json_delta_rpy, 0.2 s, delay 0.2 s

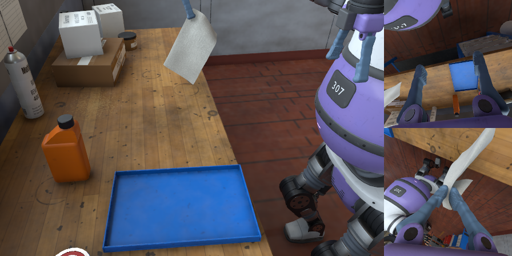R 544 -426 291, -31 34 -89, -5 -94 -34, 3. L 274 141 341, 0 0 -100, 0 100 0, 100. Camera 709 722 645, -12 -79 -60, -99 15 0

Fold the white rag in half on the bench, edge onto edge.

{"right": {"position": {"x": -0.4, "y": -15.5, "z": 0.7}, "rotation": {"roll": -0.1, "pitch": -0.2, "yaw": -0.1}, "grip": 0.05}}
